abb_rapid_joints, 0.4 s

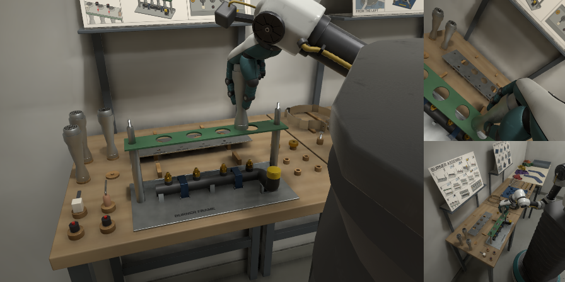R joints -11 12 129 -15 -88 40, 352 -330 200, 4 -2 -100, 79 -61 5, 15, tips 16 32 123, 23 62 125, 5 61 124, -10 43 56, -22 42 51. Torso joints 462. Base. Camera 134 210 393, 42 -79 -44, -89 -46 -2
MoveAbsJ [-10.8,11.5,129.4,-14.6,-88.0,39.8], vmax, fine, tool0;
g_MoveTo 14.7;
Set_thumb [15.7,31.6,123.4];
Set_index [23.0,61.7,124.8];
Set_middle [5.3,61.0,123.9];
Set_ring [-9.7,43.3,55.6];
Set_little [-22.1,42.0,51.0];
Set_torso [462.4];
Set_base [0.0,0.0,0.0];

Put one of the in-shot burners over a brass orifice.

MoveAbsJ [-11.3,11.8,129.8,-12.2,-84.7,35.9], vmax, fine, tool0;
g_MoveTo 0.4;
Set_thumb [17.5,48.4,118.0];
Set_index [22.1,52.4,121.5];
Set_middle [5.3,54.9,121.5];
Set_ring [-9.8,42.5,55.8];
Set_little [-21.6,41.6,51.0];
